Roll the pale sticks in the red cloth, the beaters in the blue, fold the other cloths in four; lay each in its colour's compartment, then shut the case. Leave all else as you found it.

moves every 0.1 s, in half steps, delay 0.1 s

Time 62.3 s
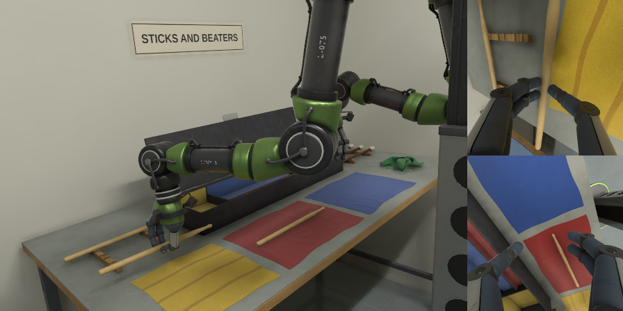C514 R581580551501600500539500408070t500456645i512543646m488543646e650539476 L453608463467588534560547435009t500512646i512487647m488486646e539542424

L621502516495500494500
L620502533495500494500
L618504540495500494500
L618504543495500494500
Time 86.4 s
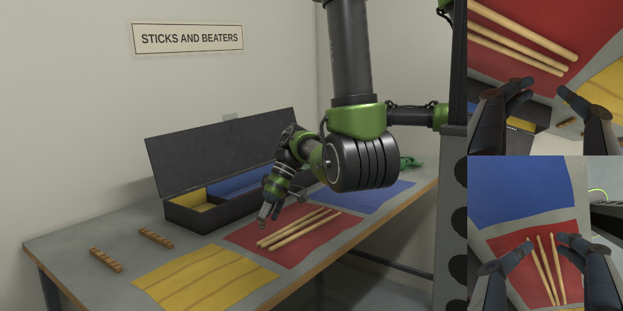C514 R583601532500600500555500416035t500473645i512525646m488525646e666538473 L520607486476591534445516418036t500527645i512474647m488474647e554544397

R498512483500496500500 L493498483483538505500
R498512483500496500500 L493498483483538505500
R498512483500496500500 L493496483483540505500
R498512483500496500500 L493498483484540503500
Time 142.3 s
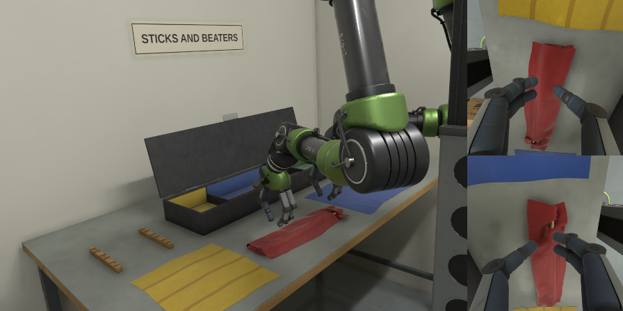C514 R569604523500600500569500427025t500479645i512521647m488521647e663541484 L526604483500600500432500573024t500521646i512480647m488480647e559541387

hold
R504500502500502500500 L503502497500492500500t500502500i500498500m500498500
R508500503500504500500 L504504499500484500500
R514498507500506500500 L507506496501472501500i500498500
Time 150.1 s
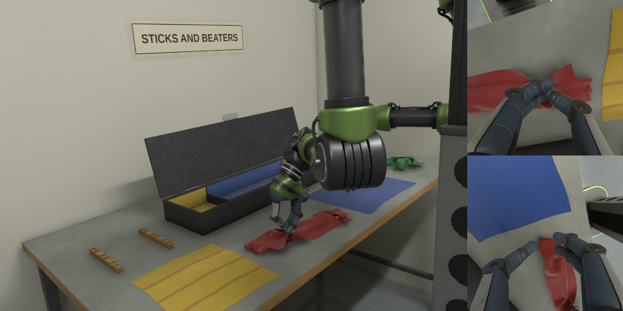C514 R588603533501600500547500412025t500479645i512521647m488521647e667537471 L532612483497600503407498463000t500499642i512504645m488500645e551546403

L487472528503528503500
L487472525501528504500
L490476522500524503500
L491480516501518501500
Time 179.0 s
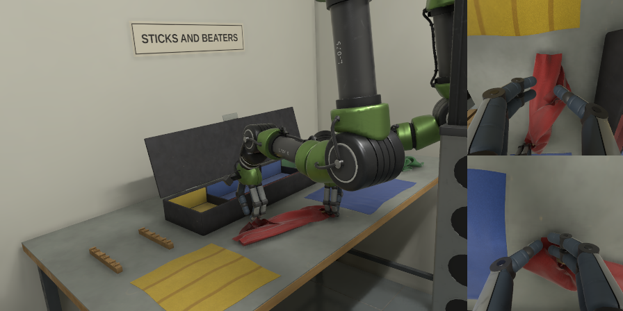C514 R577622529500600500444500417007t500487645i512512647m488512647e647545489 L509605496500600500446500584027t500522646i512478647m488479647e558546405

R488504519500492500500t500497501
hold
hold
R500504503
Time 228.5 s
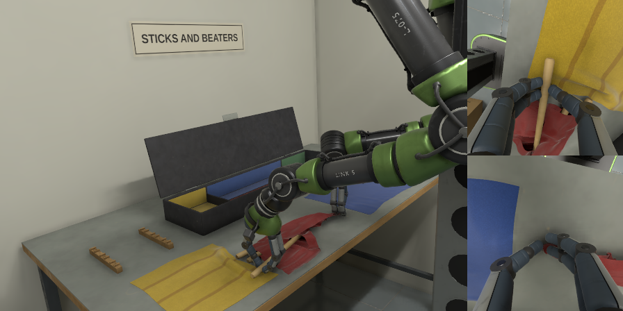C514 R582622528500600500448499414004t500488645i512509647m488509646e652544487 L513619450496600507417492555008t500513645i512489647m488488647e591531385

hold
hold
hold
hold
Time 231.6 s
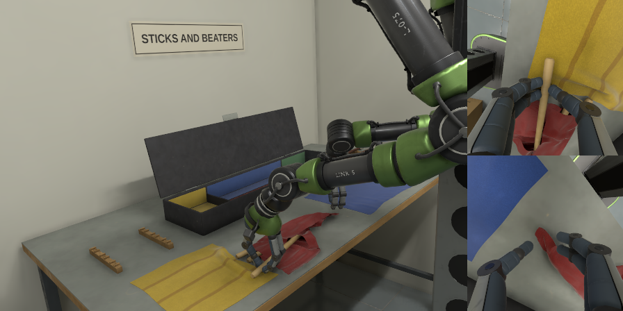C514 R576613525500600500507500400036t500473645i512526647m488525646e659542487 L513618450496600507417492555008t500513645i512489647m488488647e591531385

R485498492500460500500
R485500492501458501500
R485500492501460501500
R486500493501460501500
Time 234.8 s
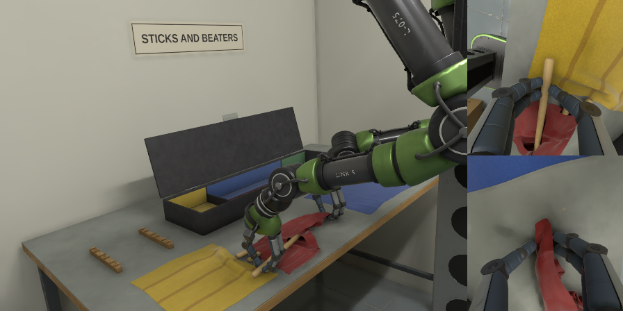C514 R571622524500600500553500415024t500478645i512520646m488519646e660542486 L513619450496600507417492555008t500513645i512489647m488488647e591531385

Rt500504500i500495500m500496500
Rt500504500m500496500
Rt500504500i500495500m500496500
Rt500504500i500495500m500496500
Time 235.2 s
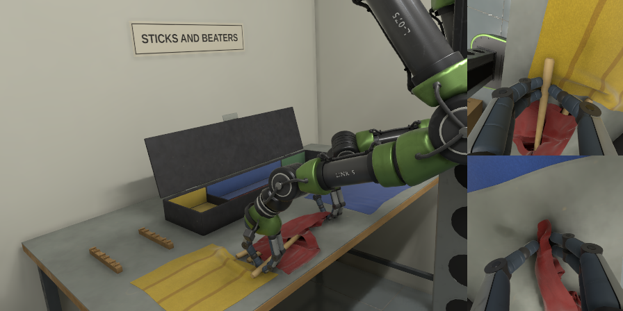C514 R571622524500600500553500415015t500482645i512515646m488515646e660542486 L513619450496600507417492555008t500513645i512489647m488488647e591531385

Rt500504500m500496500
Rt500504500i500495500m500496500
Rt500504500i500495500m500496500
Rt500504500i500495500m500496500
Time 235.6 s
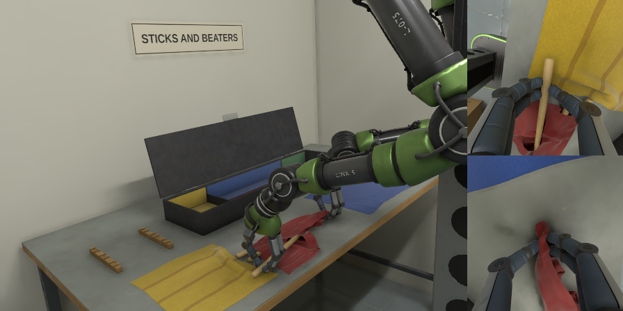C514 R571622524500600500553500415008t500486645i512511646m488511646e660542486 L513619450496600507417492555008t500513645i512489647m488488647e591531385

Rt500504500i500495500m500496500
Rt500504500i500495500m500496500
Rt500504500i500495500m500495500
Rt500504500i500495500m500495500
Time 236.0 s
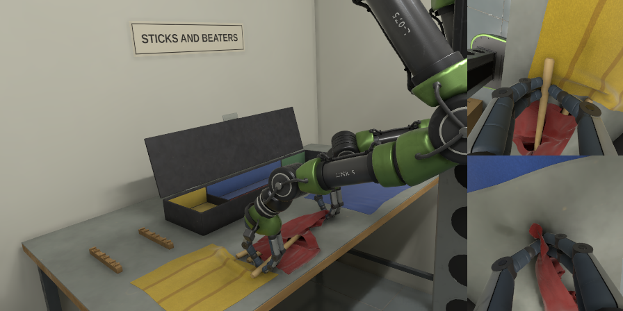C514 R571622524500600500553500415000t500490645i512505647m488507647e660542486 L513618450496600507417492555008t500513645i512489647m488488647e591531385

Rt500505500m500495500
Rt500506499m500495499
Rt500507497i500493497m500494497
Rt500519490i500484492m500485492
Rt500528483i500476487m500478488
Rt500530481i500475485m500476486
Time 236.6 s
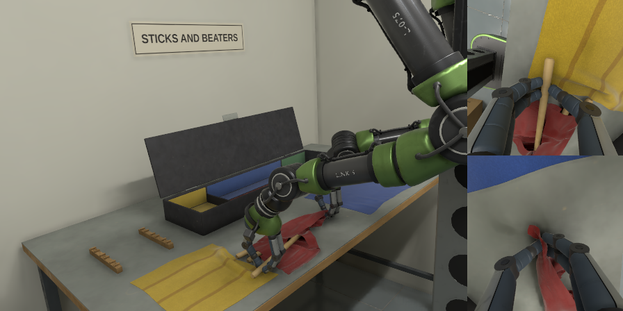C514 R571622524500600500553500415000t500492646i512503647m488503647e660542486 L513619450496600507417492555008t500513645i512489647m488488647e591531385

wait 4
R501498501
R501492501
R500484500
R501482499
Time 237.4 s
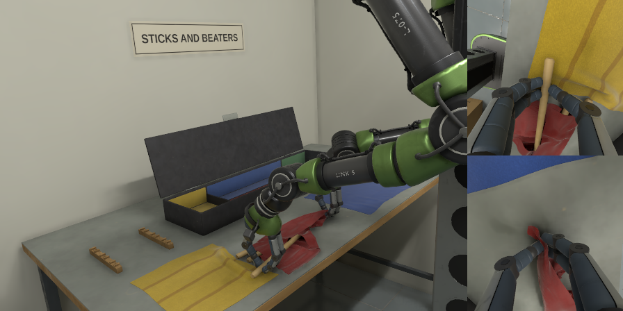C514 R571621524500600500553500415000t500493645i512503647m488502646e660542486 L513619450496600507417492555008t500513645i512489647m488488647e591531385

R501486499
hold
hold
hold
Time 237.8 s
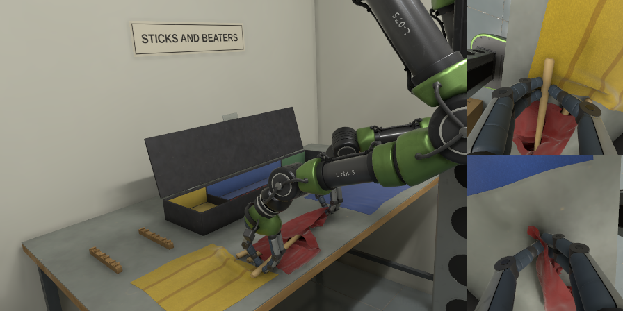C514 R571619524500600500553500415000t500493645i512503647m488502646e661542486 L513618450496600507417492555008t500513645i512489647m488488647e591531385

Li500509497
hold
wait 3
R500500503
R500500506
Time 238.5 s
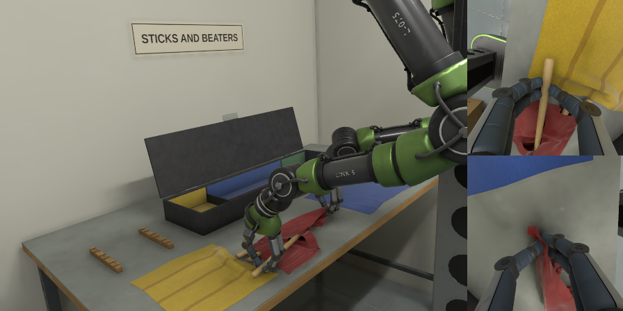C514 R571619524500600500553500415000t500493645i512503647m488502646e661542486 L513618450496600507417492555008t500513645i512489647m488488647e591531385

R502498509500498500500
R503498513
R505498514
R505498517500498500500
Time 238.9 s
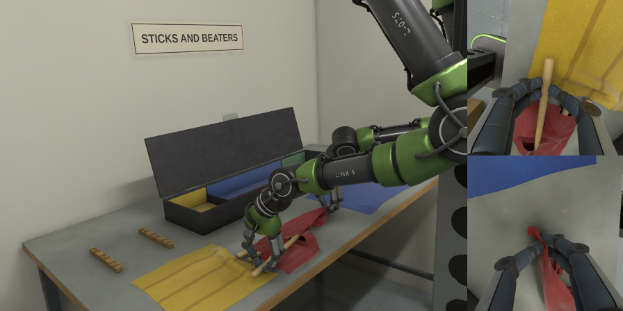C514 R572619525500600500554500416000t500493645i512503647m488502646e661542485 L513618450496600507417492555008t500513645i512489647m488488647e591531385

R505498514
R505498517500498500500
R505498514
R503498516501498501500
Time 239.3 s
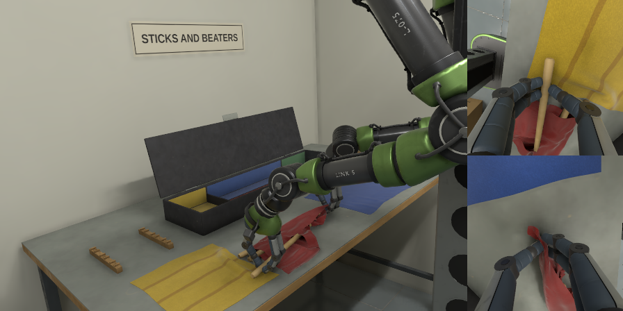C514 R573618528500600500555500416000t500493645i512503647m488502646e660542483 L513618450496600507417492555008t500513645i512489647m488488647e591531385

R505498514
R506500516500498500500
R506500516500498500500
R505498517500498500500
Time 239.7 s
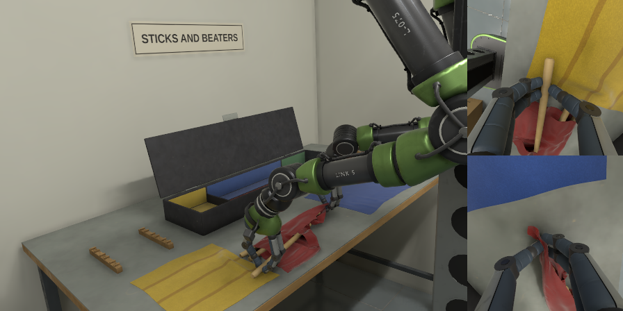C514 R573618531500600500556500417000t500493645i512503647m488502646e659542481 L513618450496600507417492555008t500513645i512489647m488488647e591531385

R505498517500498500500
R503498516500498500500
R503498516500498500500
R505498514
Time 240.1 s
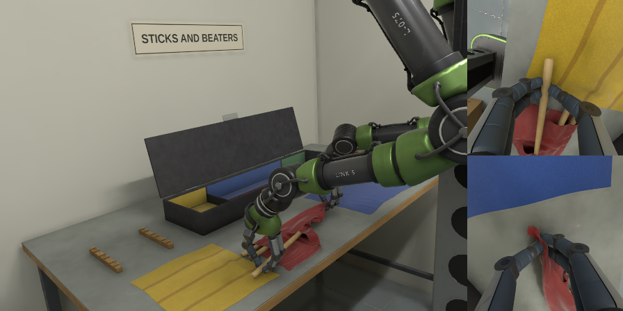C514 R574618534500600500557500418000t500493645i512503647m488502646e658542480 L513619450496600507417492555008t500513645i512489647m488488647e591531385

R505498514500498500500
hold
R502498506
hold
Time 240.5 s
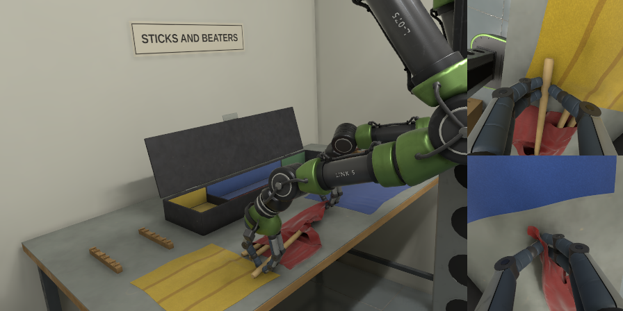C514 R574618536500600500557500418000t500493645i512503647m488502646e657542479 L513619450496600507417492555008t500513645i512489647m488488647e591531385

R501500501
hold
hold
hold
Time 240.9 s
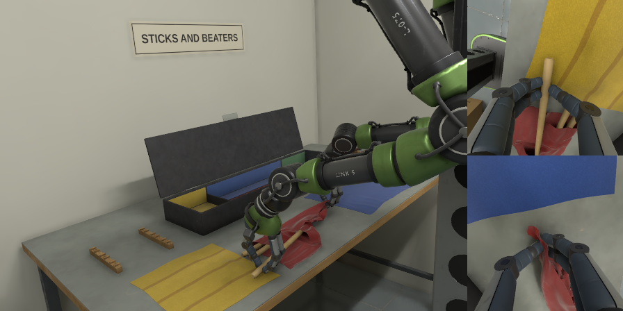C514 R575618536500600500557500418000t500493645i512503647m488502646e657542479 L513619450496600507417492555008t500513645i512489647m488489647e591531385

hold
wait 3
R501498501
R504498504
R507498507500502500500
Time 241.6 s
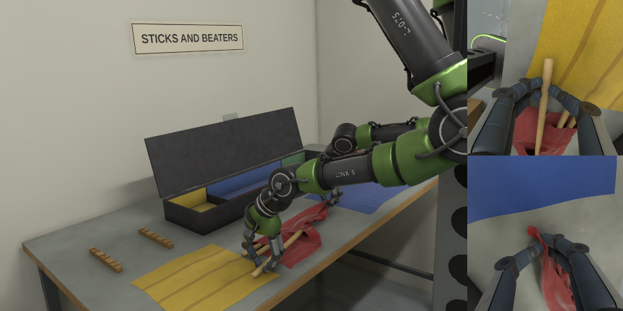C514 R575618536500600500557500418000t500493645i512503647m488502646e657542479 L513619450496600507417492555008t500513645i512488647m488489647e591531385

R508500512
R509500513500504500500
R509500513
R509498513
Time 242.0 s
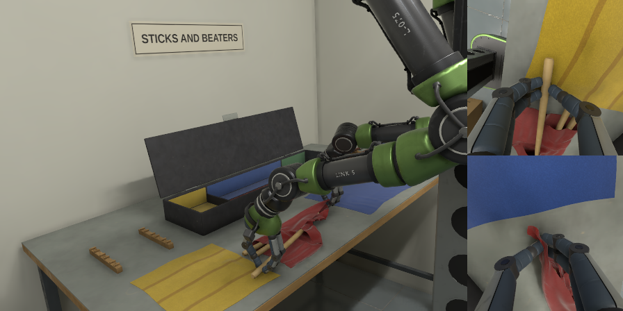C514 R576618538500600500556500417000t500493645i512503647m488502646e656542478 L513619450496600507417492555008t500513645i512489647m488489647e591531385

R509498513500502500500
R510498515
R509500513501504499500
R509500513
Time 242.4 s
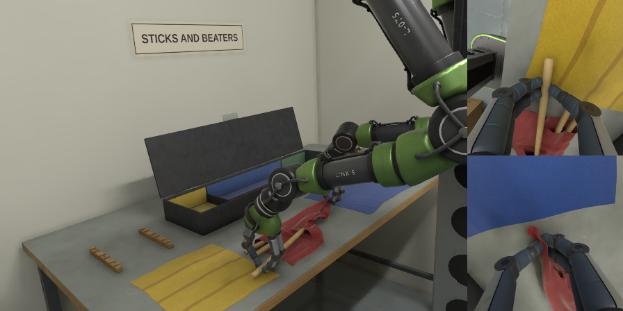C514 R577618540500600500555500417000t500493645i512503647m488502646e656542477 L513619450496600507417492555008t500513645i512489647m488489647e591531385

R509500513500504500500
R510498515
R509498513500504500500
R509498513
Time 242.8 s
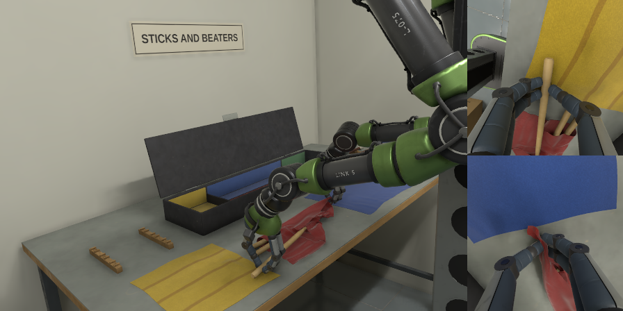C514 R579618543500600500553500415000t500493645i512503647m488502646e654542476 L513619450496600507417492555008t500513645i512488647m488489647e591531385

R511500512
R509500510500502500500
R508500509
R504498504500502500500
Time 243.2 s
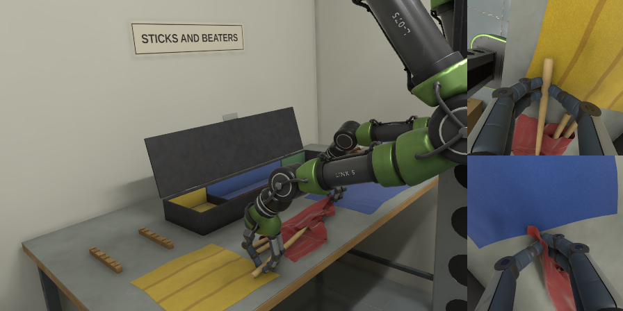C514 R580618545500600500552500415000t500493645i512503647m488502646e654542475 L513619450496600507417492555008t500513645i512488647m488489647e591531385

hold
hold
R500500500
hold
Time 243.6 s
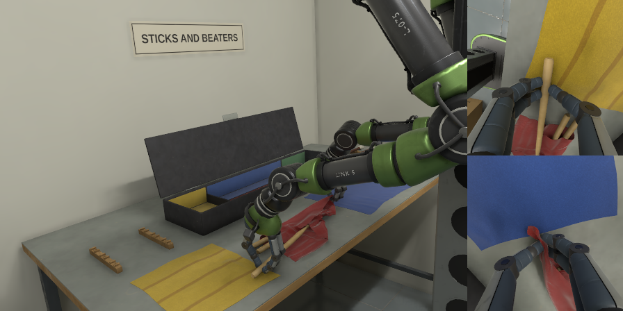C514 R581617545500600500552500414000t500493645i512503647m488502646e653542475 L513619450496600507417492555008t500513645i512488647m488489647e591531385

hold
L500492500
L500484497500496500500
L500474494500492500500
L499468493500488500500
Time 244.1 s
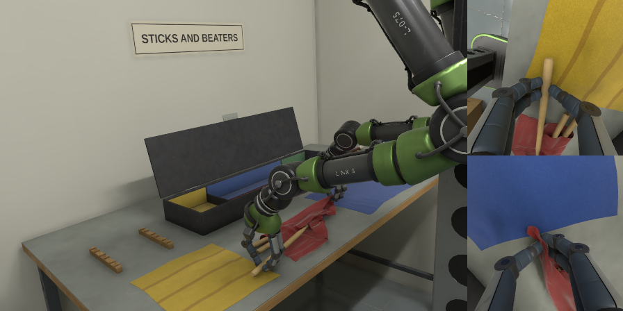C514 R581618545500600500552500414000t500493645i512503647m488502646e653542475 L513616449496600507416492554007t500513645i512489647m488490647e592530384

L498466489501480499500
L495470486500470500500t500494498i500505498m500504499
L494478481500460500500t500504503i500499502m500497503
L491486481500460500500t500502503i500501502m500499503
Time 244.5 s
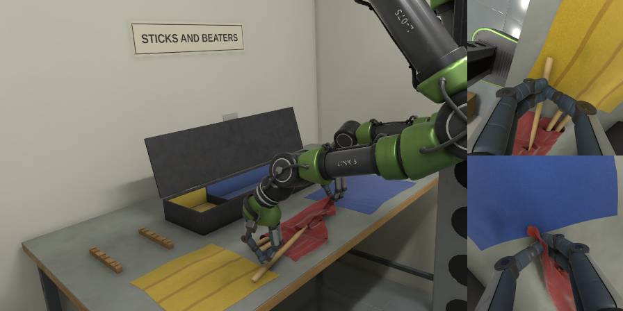C514 R581617545500600500552500414000t500493645i512503647m488502646e653542475 L513611447495600507409493540000t500505643i512495645m488496645e592529381

L492494485500472500500t500501503
L496498493t500498499i500502499m500502499
Lt500492496i500506497m500507497
Lt500488493i500510495m500510495
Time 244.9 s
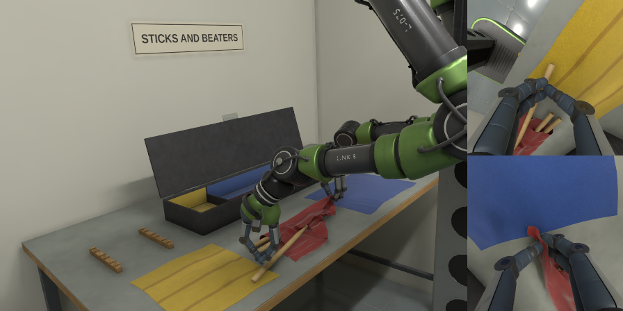C514 R581617545500600500552500414000t500493645i512503647m488502646e653542475 L512611445494600506404493528000t500506645i512496646m488496646e591529380

Lt500494498i500505498m500505498
Lt500499500i500501500m500501500
hold
Lt500499500
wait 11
L504498507500496500500t500501500i500498500m500498500
R499500499 L506496516499492499500t500518503i500481503m500481503
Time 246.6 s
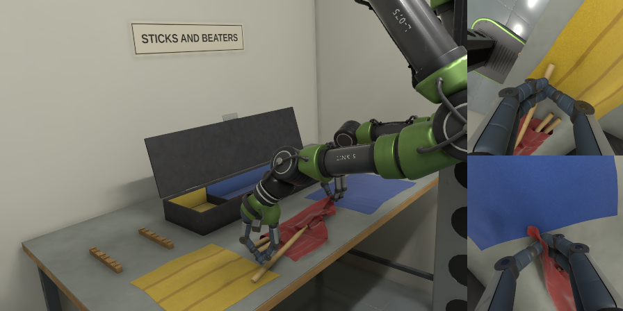C514 R581617545500600500552500414000t500493645i512503647m488502646e653542475 L512611445494600506404493528000t500505645i512496646m488496646e590529379

R497500497 L507494529500488497500t500538502i500464502m500465502
L509494537500484497500t500542501i500461501m500461501
R497500497500498500500 L512492543500482497500t500531498i500472499
R497500497 L514492546499480499500t500516498i500481498m500481498
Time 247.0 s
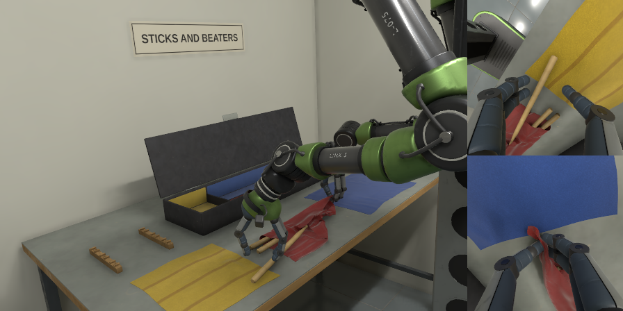C514 R581618545500600500552500414000t500493645i512503647m488502646e653542475 L513610450495600506402494521062t500542647i512463649m488463649e583530376

R496500496 L514492546497480497500i500490498
L514492546497480497500
R496500496 L513490545497480497500m500497499
L513490545499480496500
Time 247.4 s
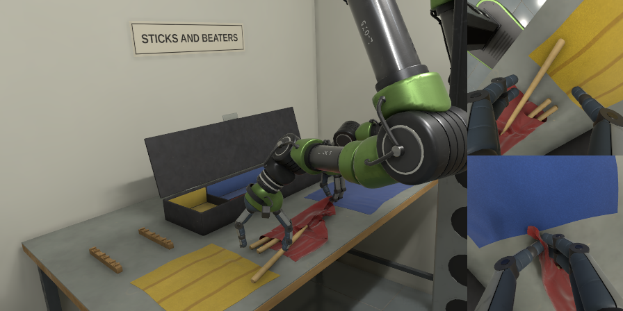C514 R580618544500600500552500415000t500493645i512503647m488502646e654542476 L516608459496600504400496508085t500552646i512449647m488450647e568536377

R499500496 L513492545499480496500
R499500496500498500500 L514494546499478496500
R499500496 L514498546499476496500
R496500496 L514500546499474496500
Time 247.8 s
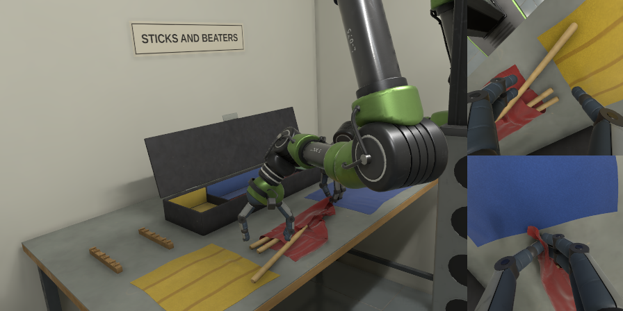C514 R579618544500600500553500415000t500493645i512503647m488502646e654542476 L518607467498600503400498495086t500552646i512449647m488449647e561540384

L514502543499472496500
R496500496 L516504545500470494500
L517506544500470494500
R498498494 L516508545500468494500
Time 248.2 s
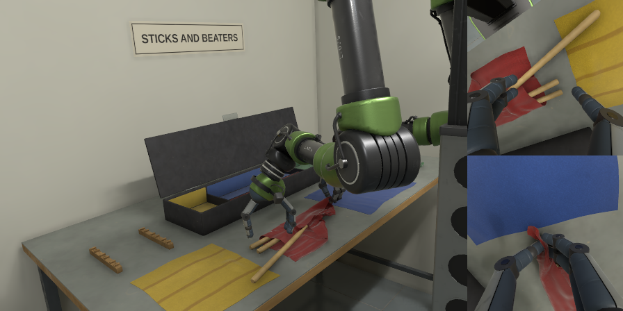C514 R579618543500600500553500415000t500493645i512503647m488502646e654542476 L520608473499600503402500480086t500552646i512449647m488449647e557542391

R498498494499498501500 L516508542500468494500
L516508542500468494500
R497500497 L516508542500468494500
R499500496 L516508542500468494500
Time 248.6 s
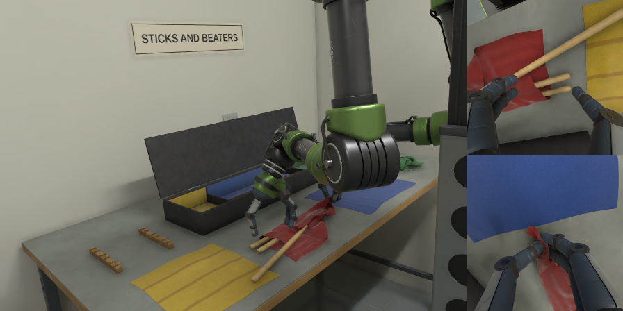C514 R578618542500600499554500416000t500493645i512503647m488502646e654542476 L523609481502600503408503462086t500552646i512449647m488449647e554545400

R498500494 L516510542500468494500
R498500494 L517508544500468494500
R496500496500498500500 L517508544500468494500
L516508542502468496500
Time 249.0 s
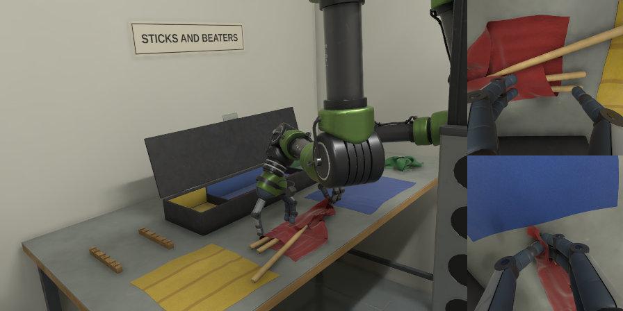C514 R578618542500600499554500416000t500493645i512503647m488502646e655542477 L526611489504600504417506445086t500552646i512449647m488449647e552547410

R499500496 L514506533502472496500
R499498496 L510504526502480496500
L508502515500488497500
hold
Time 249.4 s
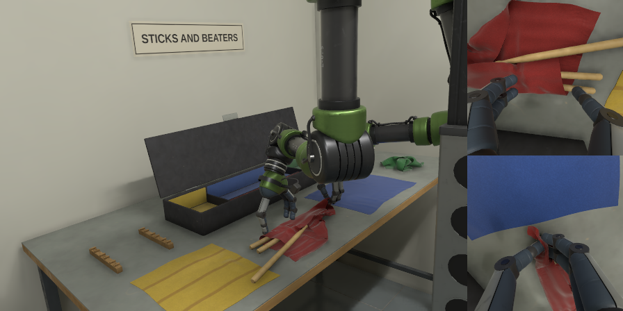C514 R577618541500600499555499416000t500493645i512503647m488502646e655542477 L528612495506600506427508432086t500552646i512449647m488449647e551547419

hold
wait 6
L501504499501500499500
L501510499
L501518499
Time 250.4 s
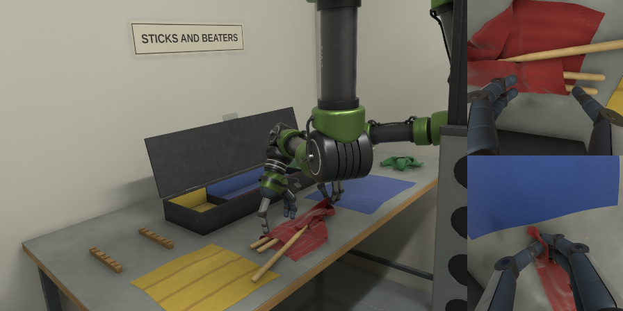C514 R577618541500600499555500416000t500493645i512503647m488502646e655542477 L528612495506600506427508432086t500552646i512449647m488449647e551547419

L500520497501500499500
L499522499
L499520499
L501516499
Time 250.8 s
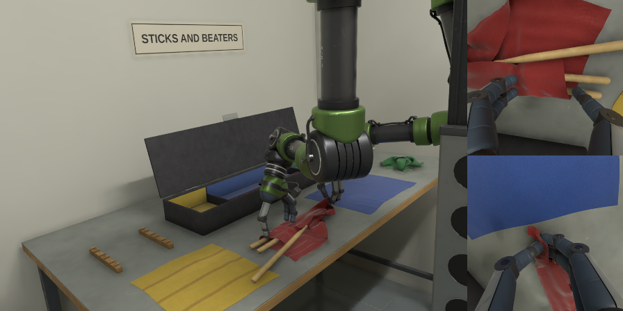C514 R577618541500600499555500416000t500493645i512503647m488502646e655542477 L528616495507600506427510432086t500552646i512449647m488449647e551547419

L501514499
L501510499
L501508499
hold
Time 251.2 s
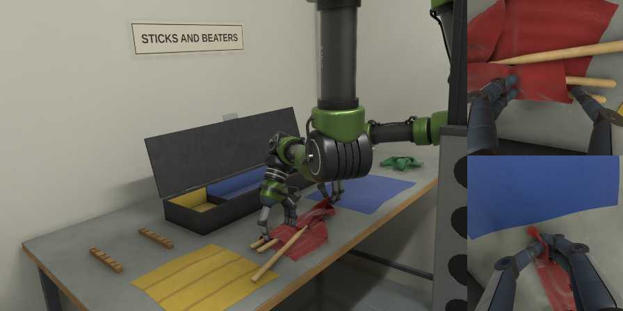C514 R577618541500600499555499416000t500493645i512503647m488502646e655542477 L528619495507600507427510432086t500552646i512449647m488449647e551547420

hold
hold
hold
hold
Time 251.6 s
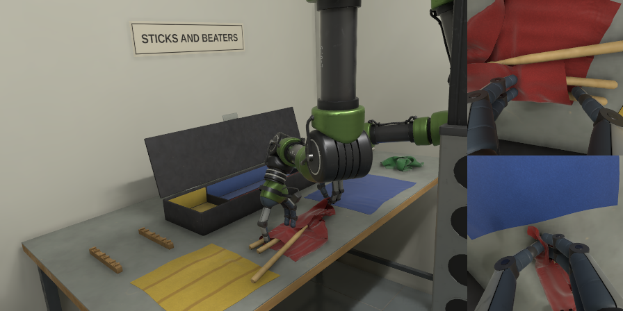C514 R577618541500600499555500416000t500493645i512503647m488502646e655542477 L528619495507600507427510432086t500552646i512449646m488449647e551547420

Lt500496500i500504500m500504500
Li500505500m500505500
Lt500496500i500505500m500505500
Lt500496500i500505500m500505500
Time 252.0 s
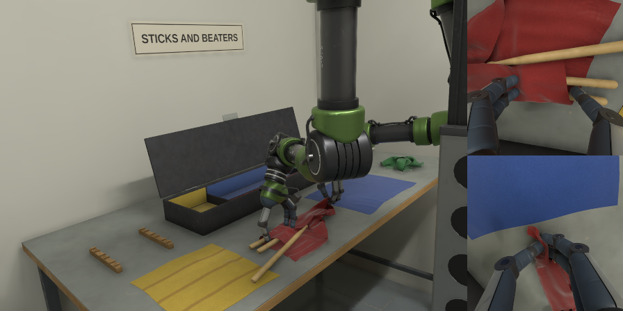C514 R577618541500600499555500416000t500493645i512503647m488502646e655542477 L528619495507600507427510432079t500548646i512452646m488453646e551547420

Lt500496500i500505500m500505500
Lt500496500i500505500m500505500
Lt500495500i500505500m500505500
Lt500495500i500505500m500505500
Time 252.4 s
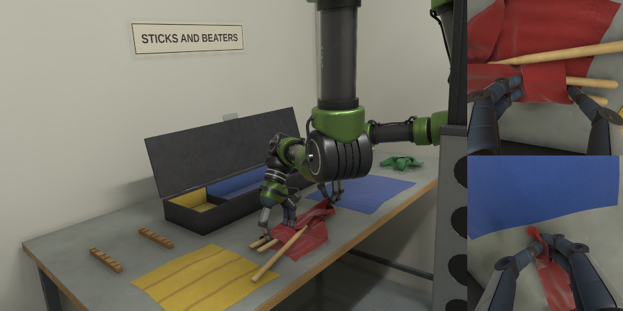C514 R577618541500600499555500416000t500493645i512503647m488502646e655542477 L528619495507600507427510432069t500544646i512457646m488458646e551547420

Lt500495500i500505500m500505500
Lt500495500i500505500m500505500
Lt500495500i500505500m500505500
Lt500495500i500505500m500505500
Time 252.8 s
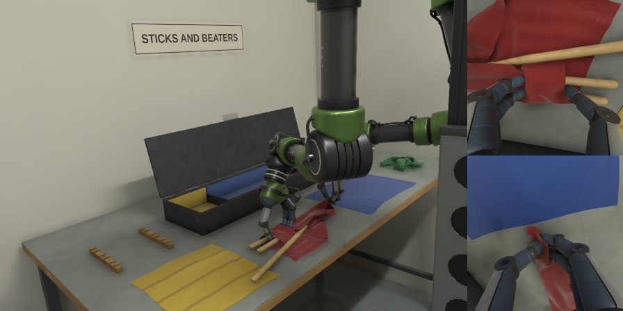C514 R577618541500600499555500416000t500493645i512503647m488502646e655542477 L528619495507599507427510432060t500539646i512461646m488461646e551547420

Lt500495499i500505500m500505500
Lt500495499i500505500m500505500
Lt500495500i500505500m500505500
Lt500496500i500505500m500505500
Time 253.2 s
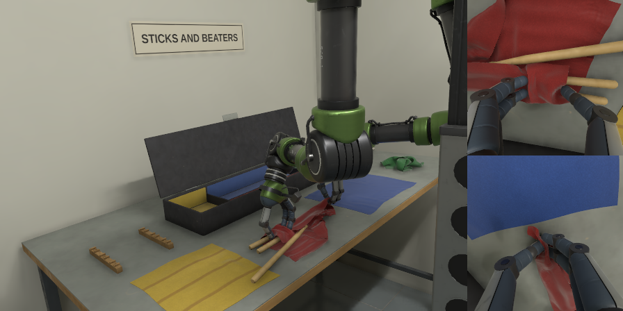C514 R577618541500600499555500416000t500493645i512503647m488502646e655542477 L528619495507599507427510432050t500533645i512465646m488465646e551547419

Lt500496500i500505500m500505500
Lt500495500m500505500
Li500505500m500505500
Lt500496500m500505500
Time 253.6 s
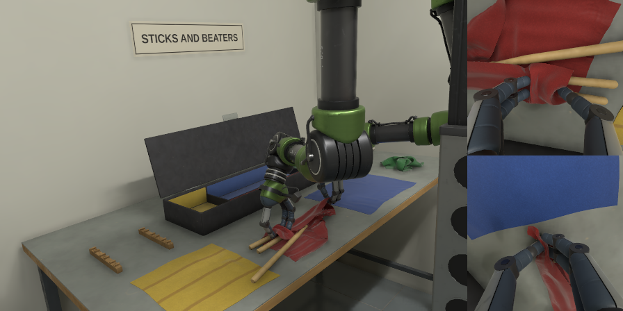C514 R577618541500600499555500416000t500493645i512503647m488502646e655542477 L528619495508599507427510432040t500527645i512470646m488469647e551547419

Lt500496500i500504500m500505500
Lt500496500i500504500m500505500
Lt500496500i500504500m500505500
Lt500496500i500504500m500505500
